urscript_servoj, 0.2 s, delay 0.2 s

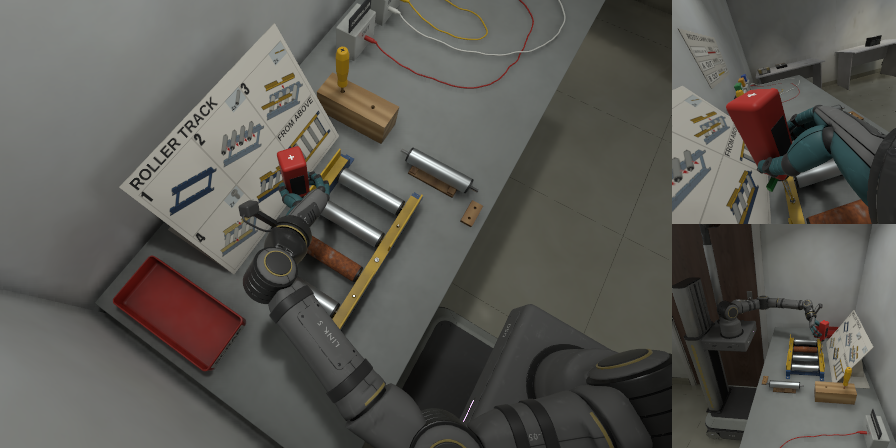R joints -54 95 -95 72 40 61 139, 628 -48 193, 71 -43 -56, -53 -85 -2, 37, tips 18 12 106, 20 61 106, 4 61 106. Torso joints 559. Base. Camera 402 176 813, 19 -30 -94, -84 -54 0
servoj([-0.9379, 1.6649, -1.6502, 1.2596, 0.6937, 1.0711, 2.4193])
rq_move(139)
set_thumb([0.018, 0.012, 0.106])
set_index([0.020, 0.061, 0.106])
set_middle([0.004, 0.061, 0.106])
set_torso([0.559])
set_base([0.000, 0.000, 0.0000])

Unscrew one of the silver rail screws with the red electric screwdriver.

servoj([-0.9355, 1.6495, -1.6505, 1.2591, 0.6927, 1.0758, 2.4058])
rq_move(186)
set_thumb([0.015, 0.030, 0.104])
set_index([0.018, 0.050, 0.104])
set_middle([0.004, 0.054, 0.104])
set_base([0.000, 0.000, -0.0001])
